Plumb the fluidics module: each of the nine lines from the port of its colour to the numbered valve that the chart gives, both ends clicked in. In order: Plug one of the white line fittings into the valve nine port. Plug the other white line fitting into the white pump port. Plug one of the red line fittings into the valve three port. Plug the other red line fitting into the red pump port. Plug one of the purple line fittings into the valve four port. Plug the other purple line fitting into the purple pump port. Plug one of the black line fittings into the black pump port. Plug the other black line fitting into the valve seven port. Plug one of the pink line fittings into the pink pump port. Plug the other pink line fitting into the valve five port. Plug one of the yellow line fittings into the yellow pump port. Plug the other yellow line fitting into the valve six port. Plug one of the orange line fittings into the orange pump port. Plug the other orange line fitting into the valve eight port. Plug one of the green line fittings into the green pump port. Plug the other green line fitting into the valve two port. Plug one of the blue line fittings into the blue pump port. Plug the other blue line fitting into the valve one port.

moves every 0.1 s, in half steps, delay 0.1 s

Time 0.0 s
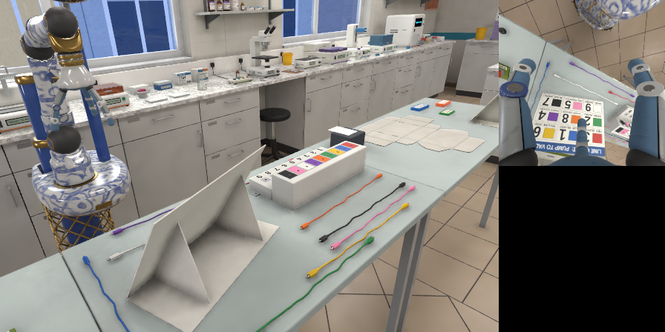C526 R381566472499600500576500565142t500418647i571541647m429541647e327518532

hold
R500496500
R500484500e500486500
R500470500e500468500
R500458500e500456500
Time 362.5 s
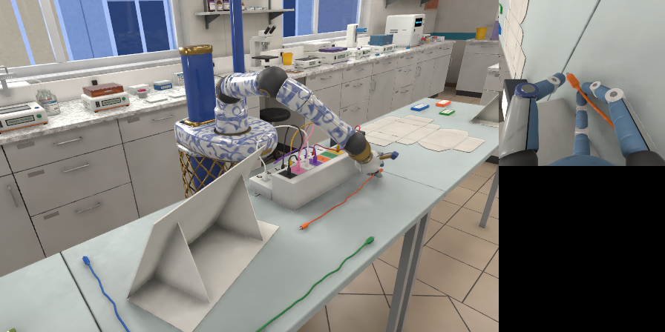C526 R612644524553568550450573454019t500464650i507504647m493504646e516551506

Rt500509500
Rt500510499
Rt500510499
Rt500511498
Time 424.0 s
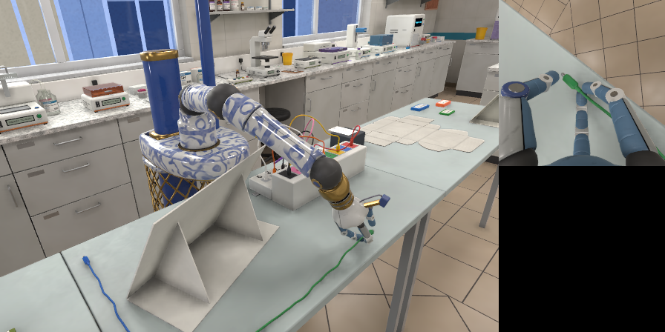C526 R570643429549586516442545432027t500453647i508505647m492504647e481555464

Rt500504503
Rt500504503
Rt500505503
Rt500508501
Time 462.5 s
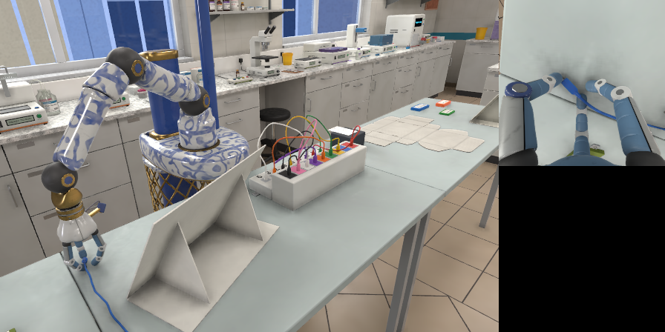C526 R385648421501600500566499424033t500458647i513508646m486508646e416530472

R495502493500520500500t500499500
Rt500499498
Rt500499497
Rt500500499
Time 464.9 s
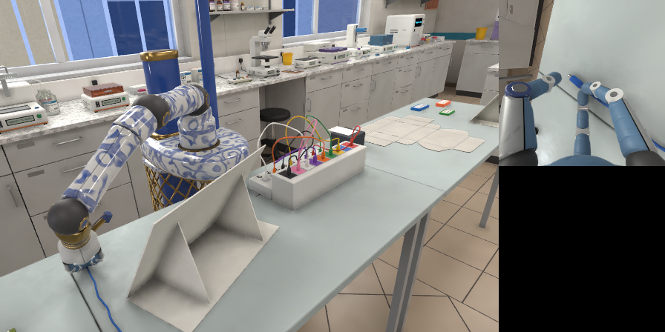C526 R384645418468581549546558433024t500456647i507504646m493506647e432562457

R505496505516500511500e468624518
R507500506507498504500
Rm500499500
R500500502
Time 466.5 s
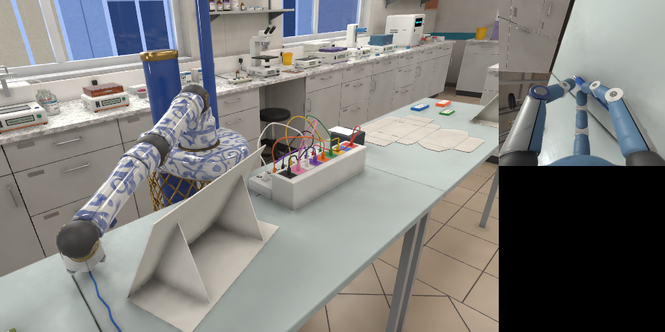C526 R385644419460570560539572442008t500481648i507503647m492504647e428586459

Rt500505499
hold
Rt500495499i504503500m496503500
hold
Rt500495499i504503500
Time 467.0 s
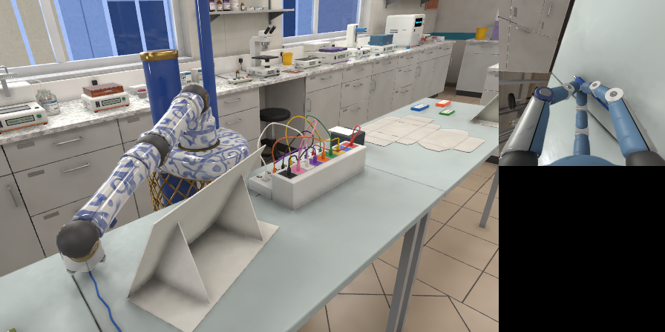C526 R385644419460570560539572442005t500487647i508504646m492504647e428586459

Rt500494499i504503500m497502500
Rt500493500i503502500
Rt500492500
Rt500490501
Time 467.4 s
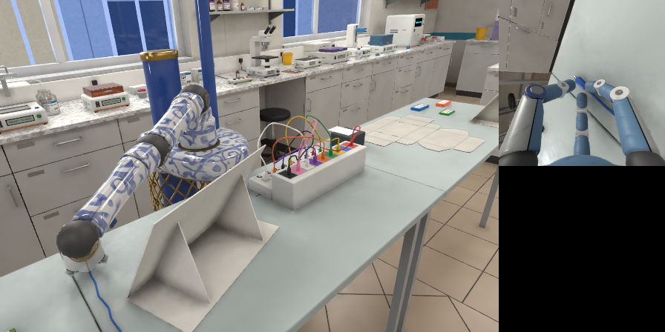C526 R385644419460570560539572442017t500479646i513507646m488507647e428586459

Rt500490501
Rt500490501
Rt500490500
Rt500490500
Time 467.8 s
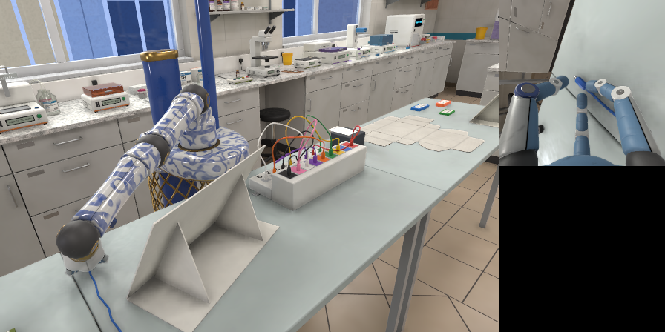C526 R385644419460570560539572442027t500467647i513508646m487508647e428586459

hold
hold
R497498495496500497500e514456491
R498498500491500492500e532402484
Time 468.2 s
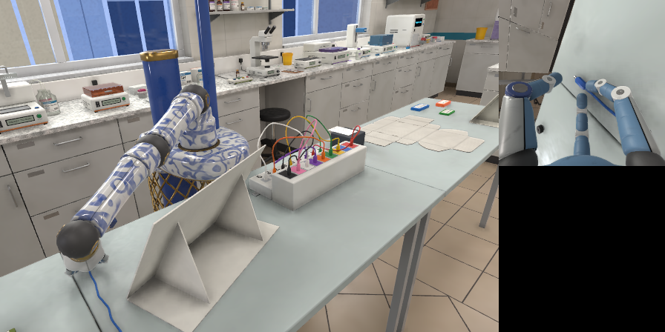C526 R385644419460570560539572442033t500457647i513508646m487508647e428586459

R504494503484498487500
R501492506477496483500
R499494506470496476500e500374512
R497490505467494473500
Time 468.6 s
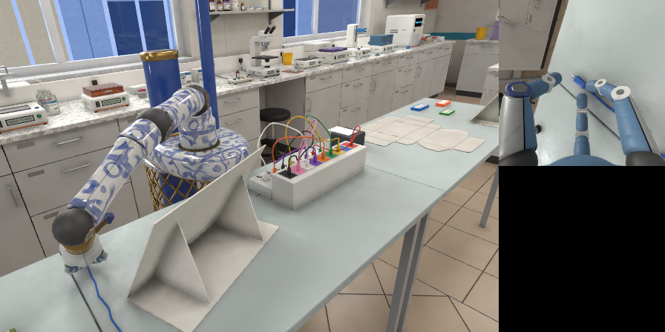C526 R385644419466579552546562436033t500457647i513508646m487508647e433564457

R497490505465494472500
R499490506465494472500
R496492507464494474500
R494492507464494474500
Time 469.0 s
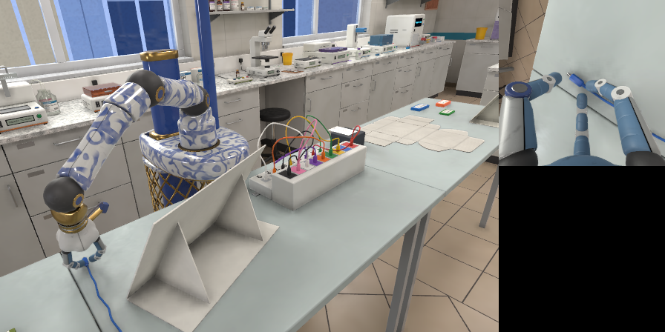C526 R385643419481594529558534426033t500457647i513508646m487508647e429541463

R496494507468496475500
R497494505473496480500
R497496504480496486500
R498496502487498491500
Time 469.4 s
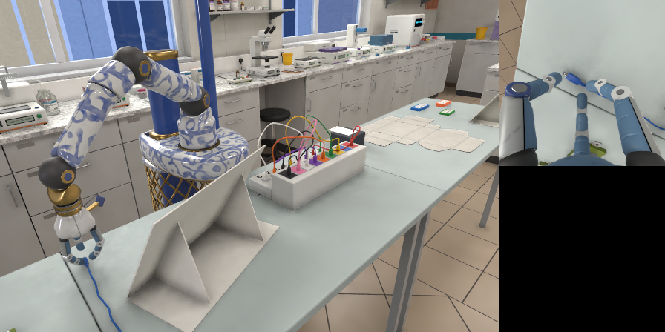C526 R385642420496600506564507424033t500457647i513508646m487508647e420529472

R498498502493500494500
hold
hold
hold
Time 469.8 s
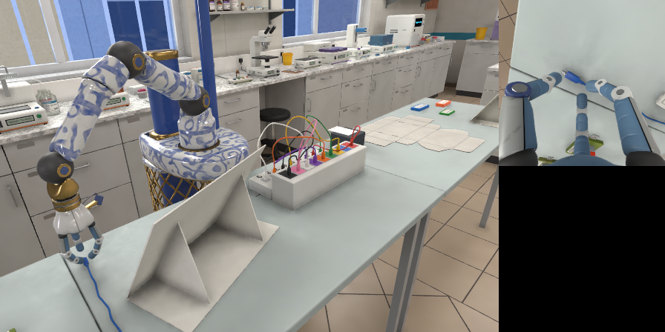C526 R384642420501600499565499424033t500457647i513508646m487508647e417527475

R501510496502508500500
R502518492502514500500
R502520492500512500500
R500518498
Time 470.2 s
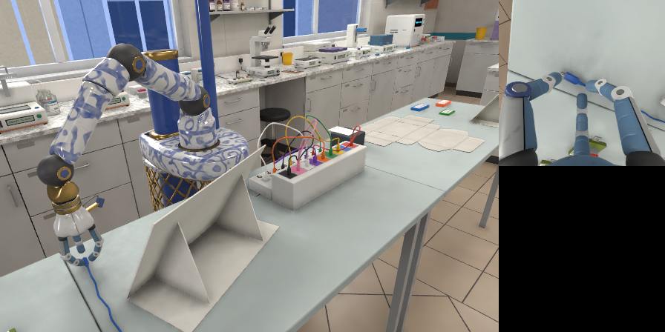C526 R385644419501600500561500421033t500457647i513508646m487508647e417529473

R502516500
R502514500
R500510500
R500508500
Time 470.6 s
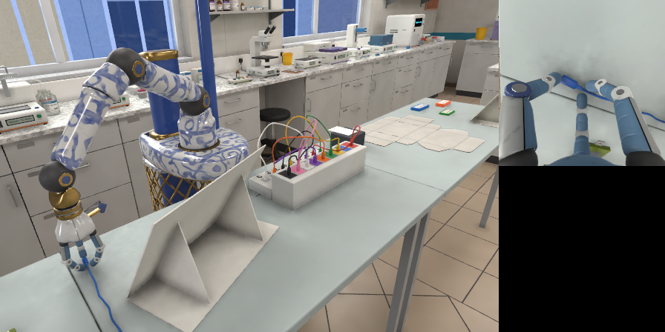C526 R385647419501600500559500419034t500456647i513508646m487508647e417531472

Rt500502500
Rt500503500
R500502500t500503499
Rt500503499
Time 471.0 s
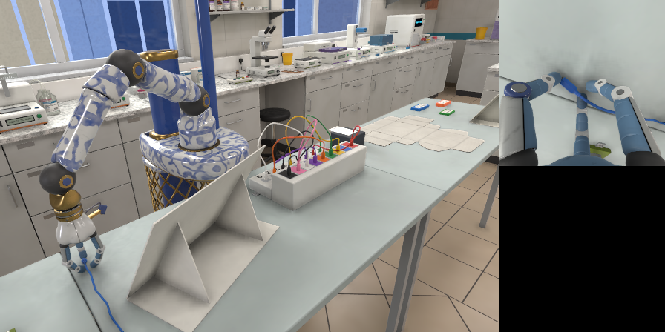C526 R385648419501600500559500419033t500457647i513508646m487508647e416531472

hold
Rt500501500
Rt500499501
Rt500498502i497498500m503498500
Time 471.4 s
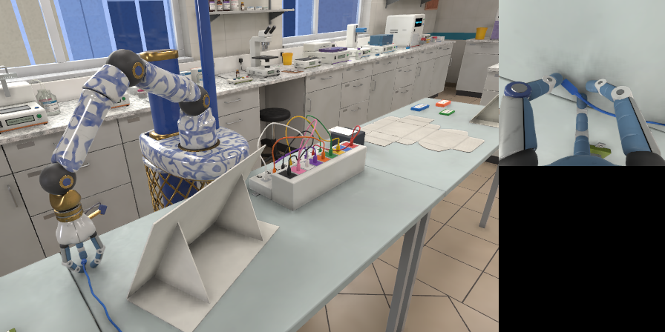C526 R385648419501600500559500419032t500459646i513508646m487508647e416532472

Rt500497502i493496500m506496500
Rt500497501
hold
Rt500500499i498499500
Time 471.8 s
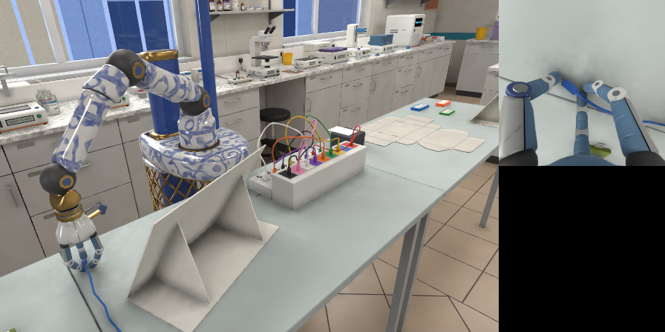C526 R385648419501600500559500419027t500455648i509505647m491505647e416532472

Rt500501499
Rt500502499
hold
hold
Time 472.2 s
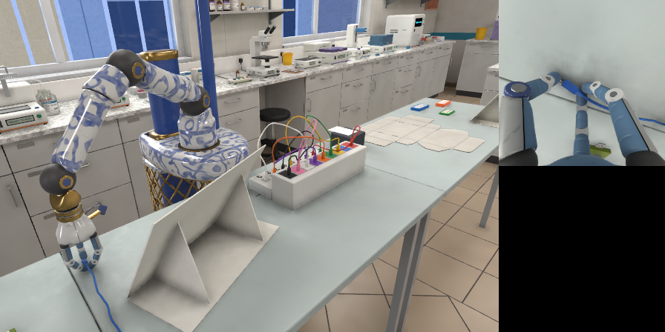C526 R385648419501600500559499419025t500456647i507504647m492504647e416532472

hold
R505498497520500512500
R507498493540500526500
R511496488551498539500
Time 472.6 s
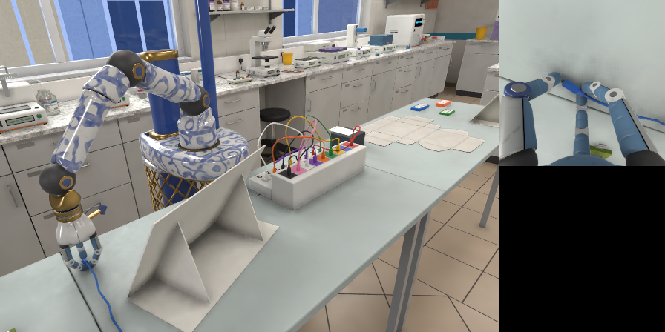C526 R385648419498600505559505420025t500456647i507504647m492504647e419533470

R508494489554498544500
R508492489554500544500
R506492491553500541500
R506492493542498533500
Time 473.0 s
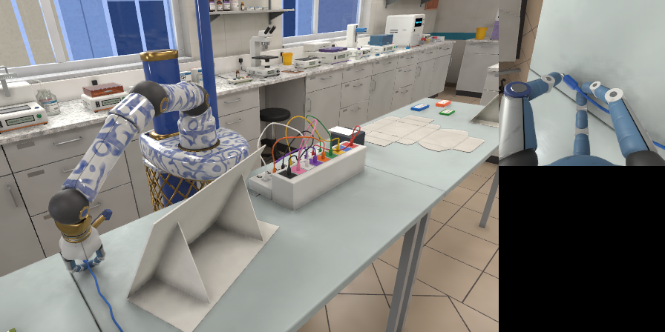C526 R385646418472587540552549430024t500457647i507504647m492504647e433554459

R503492496528500522500
R504494503520500514500e467632520
R504498509511500508500e477586514
Re493536507
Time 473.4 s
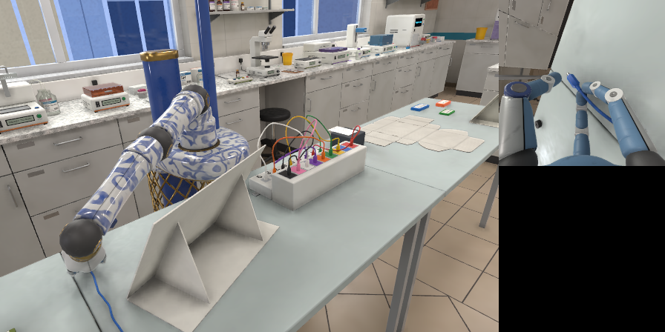C526 R385644417458569558542572444024t500457647i507504647m492504647e430583458

hold
hold
R500500500
hold
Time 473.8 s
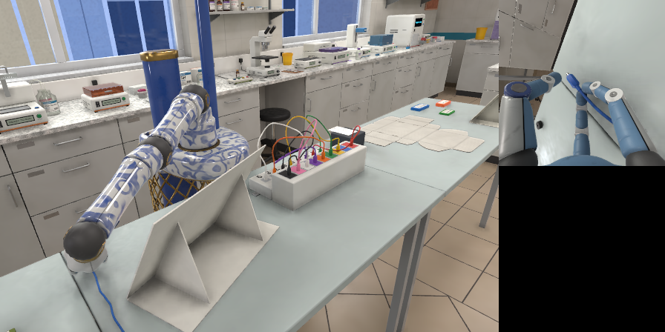C526 R386644418457568559540574446024t500457647i507504647m492504647e429588459

hold
hold
Rt500504500
Rt500505503
hold
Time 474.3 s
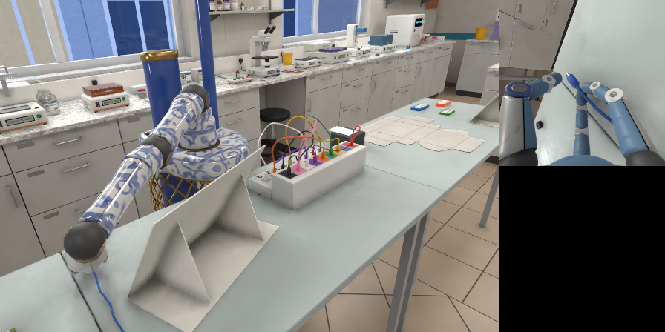C526 R386644418457568559541574446023t500459647i507504647m492504647e429588459

Rt500504503
Rt500507501
Rt500509500
Rt500510500
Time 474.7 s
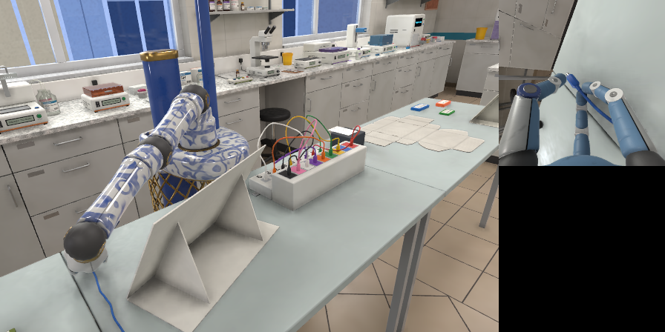C526 R386644418457568559541574446018t500466650i507504647m492504647e429588459

Rt500510499
Rt500510499
Rt500511498
Rt500511498
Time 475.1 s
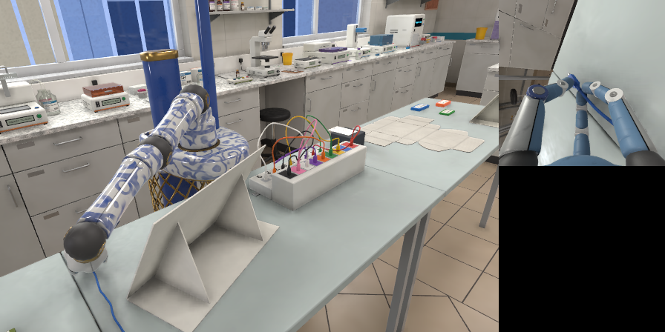C526 R386644418457568559541574446010t500478649i507504647m492504647e429588459

Rt500511497m501500499
Rt500506498m502500498
Rt500504498
Rt500504498i499498499m503498498
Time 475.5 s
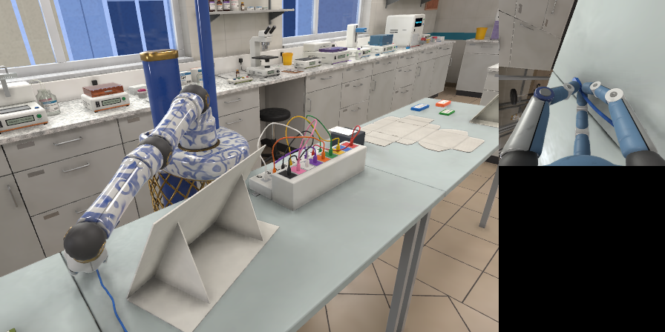C526 R386644418457568559541574446004t500488647i507505647m493505646e429588459

Rt500505498m503497499
Ri499497498m503496499
R500498498m503495499
R500494498i498496497m502494499e507472495
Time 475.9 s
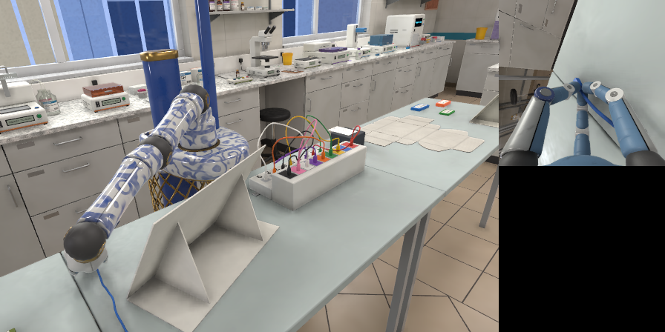C526 R386644418457568559541574446003t500488647i508504647m493505647e429588459

R501484494498500500500e517442489
R504472493494498499500e519414486
R509458487489498496500
R517446479484498489500
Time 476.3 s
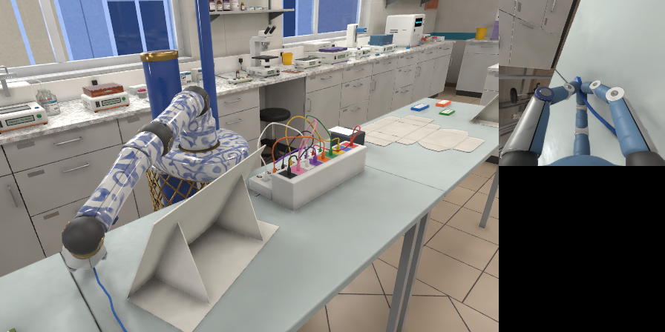C526 R386640417457569557541572444003t500488647i508503646m493504647e432577457

R522442470477500485500
R526430460469500481500
R531424457464498478500
R534420454462498478500
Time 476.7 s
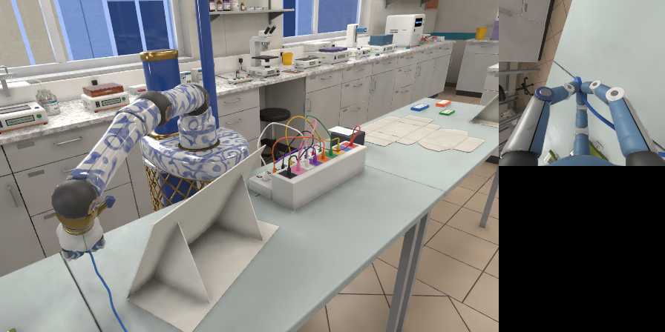C526 R392627409465583543549555433003t500488647i508503646m493504647e434556458

R534418452460498477500e504404531
R534420452458500477500
R534422454460502477500
R537420450460504477500
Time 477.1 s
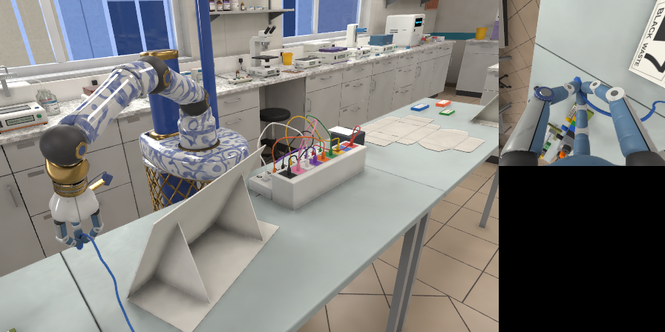C526 R399611398479597516556525421003t500488647i508503646m493504647e435535464

R540420445463504480500
R543418441469508483500
R545418442472510486500
R544420444473510492500
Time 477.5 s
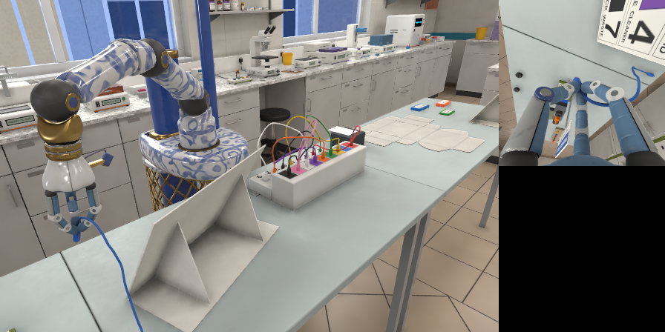C526 R408594386492599492553497415003t500488647i508503646m493504647e434526470

R540430453476508497500
R530448465482506498500
R519468477486504499500
hold
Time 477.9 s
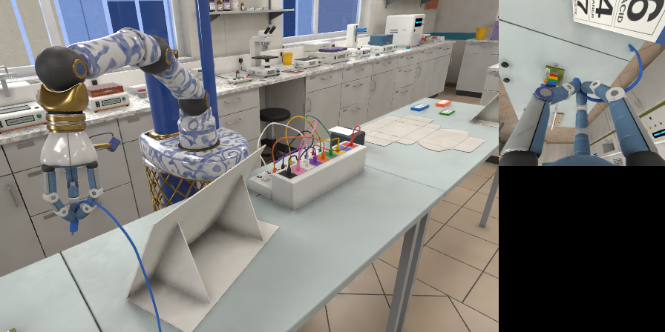C526 R416581376493597477549483414003t500488647i508503646m493504647e436524470

hold
R500500500
hold
R502496498498500500500
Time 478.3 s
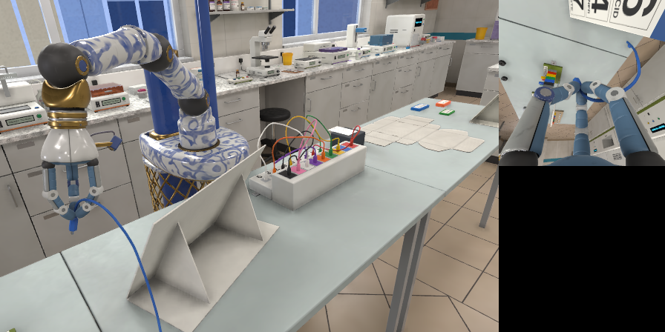C526 R416581376493597475548481414003t500488647i508503646m493504647e437523471

R508486491494500499500
R522470482488502500500
R541452470482506500500
R563438464476510497500
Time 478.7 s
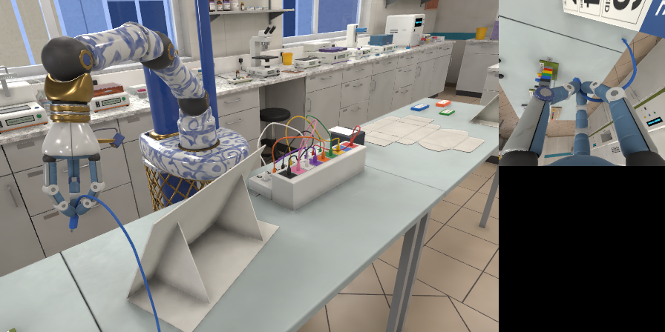C526 R419576373493595469547476415003t500488647i508503646m493504647e438522472

R585432464475512493500
R607436477477512491500
R624454495488510487500
R632478513499510485500
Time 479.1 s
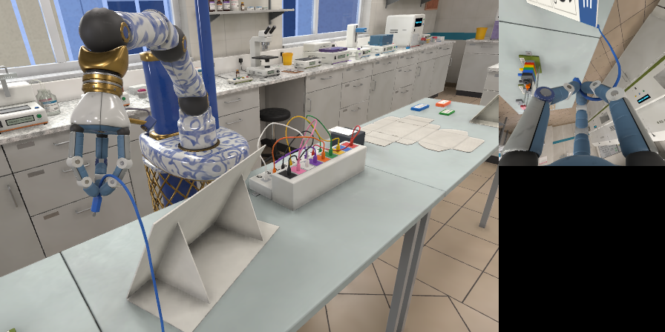C526 R439563366493589455539461417003t500488647i508503646m493504647e446517475

R631502527509512486500
R630516541515512489500
R627528548518512489500
R624534554520512492500
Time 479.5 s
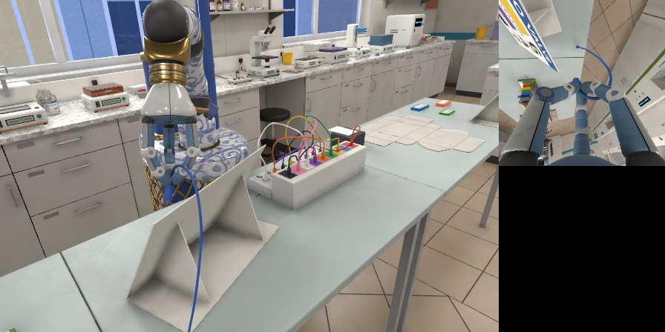C526 R467564372498592461528463411003t500488647i508503646m493504647e458516477

R621538557522514494500
R618538561519514496500
R618536563517514497500
R619532565515514497500
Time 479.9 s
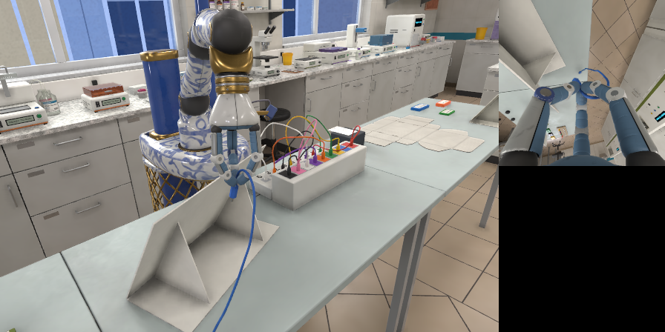C526 R492572385498597474517475405003t500488647i508503646m493504647e469517479

R621530566511514498500
R621524566507514497500
R621516570505514497500
R618508571501514494500
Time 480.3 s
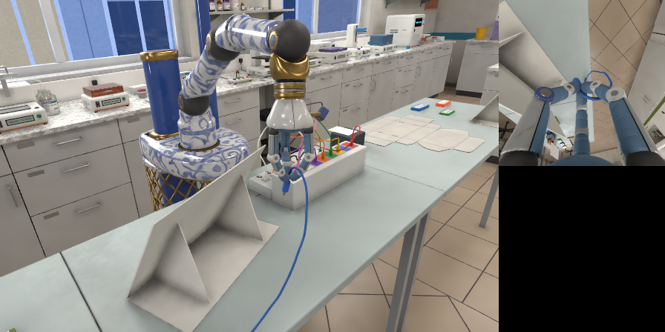C526 R518578398497598481506481402003t500488647i508503646m493504647e482520483

R618498573500514492500
R617490577496512489500
R617482575493512486500
R615472575491512484500
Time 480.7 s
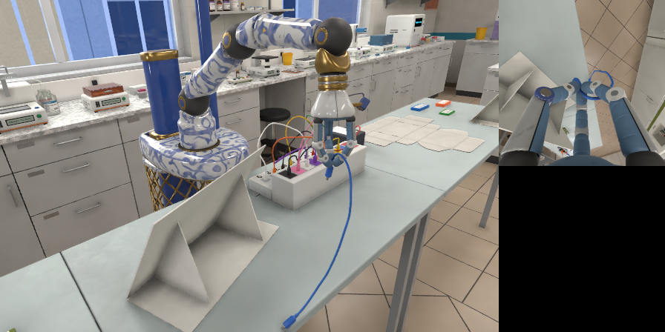C526 R543577414501598479495479402003t500488647i508503646m493504647e492520490

R615466575490512478500
R613464576489512473500
R608460579491512472500
R601462584495510474500
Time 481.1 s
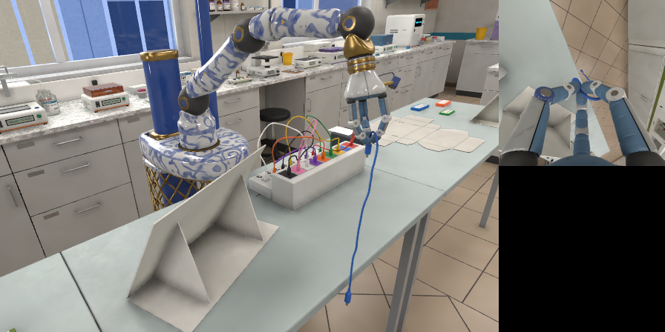C526 R568570429514595471482473405003t500488647i508503646m493504647e499517501

R585474593500510480500
R567488603506512489500
R543506617512512500500
R521524625518510514500
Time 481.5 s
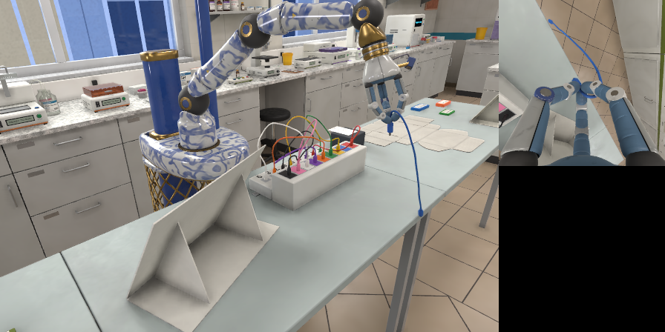C526 R585566449522593470471477407003t500488647i508503646m493504647e503514512

R502534629520508524500
R493540633520506531500
R489542634516504530500
R487542634511502525500
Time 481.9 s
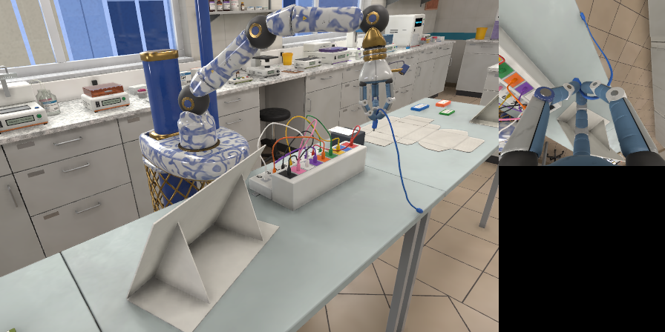C526 R586573477504598482469484406003t500488647i508503646m493504647e508516521

R487542634507502516500
R491540635
R495536636
R499536636
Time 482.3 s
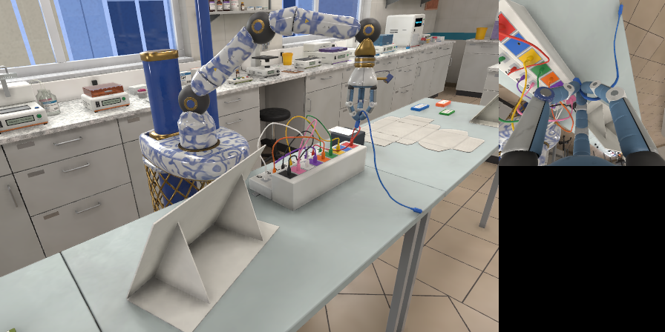C526 R584582506495599485469484406003t500488647i508503646m493504647e508513533

R505540634
R510544622
R510546602
R509544575
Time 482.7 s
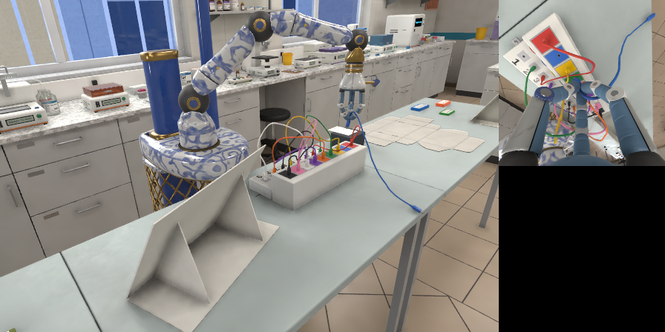C526 R585591533495599485469484406003t500488647i508503646m493503647e508513545

R506536548
R503526525
R500512508
hold
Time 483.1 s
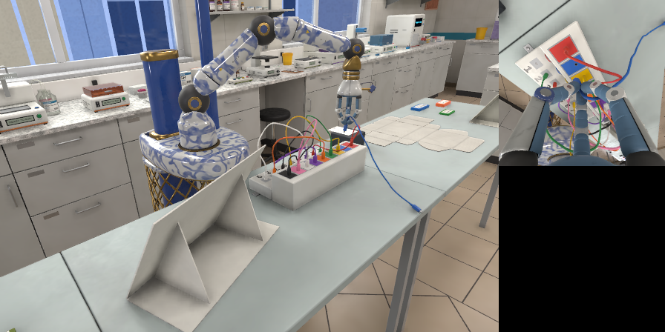C526 R586598542495599485469484406003t500488647i508503646m493504647e510516551

hold
hold
R500506500495498493500
R500518502492498488500
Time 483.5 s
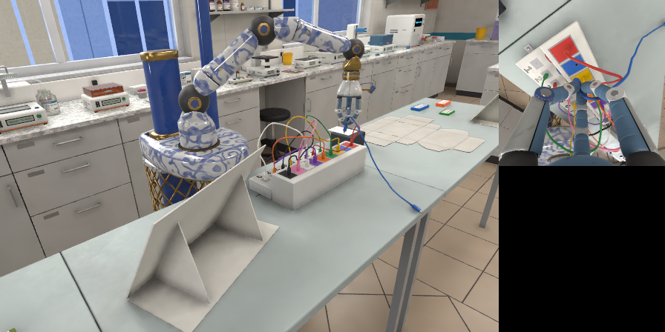C526 R586598542495599485469485406003t500488647i508503646m493504647e510516551

R499532504487498483500
R500544502486498481500
R500542502489498485500
R498532502496498491500
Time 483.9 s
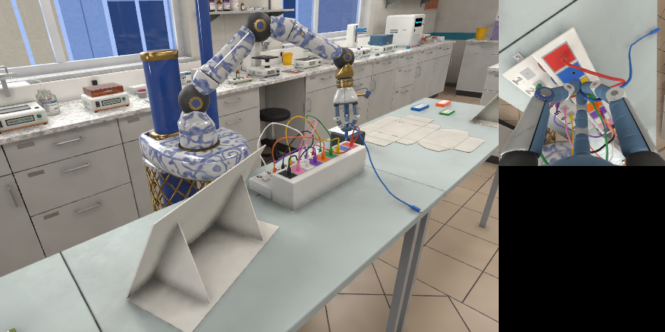C526 R587606542507597477469480407003t500488647i508503646m493504647e507513555

R498518500499500496500
hold
R500498500
hold
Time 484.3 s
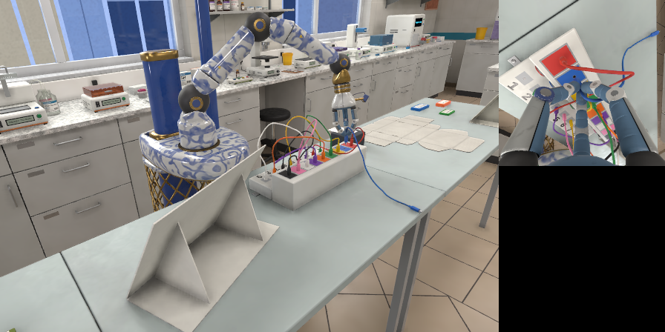C526 R587609542510596475469480407003t500488647i508503646m493503647e507513556

R500500498
R500504498
R500508500
R498512500
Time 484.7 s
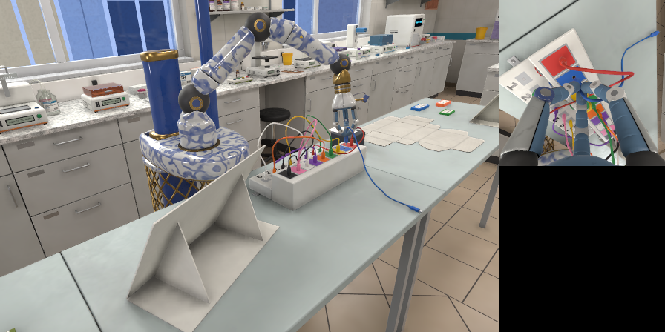C526 R587609542510596475469480407003t500488647i508503646m493503647e507513556

R498512500
R496512497
R495514497
R495512497
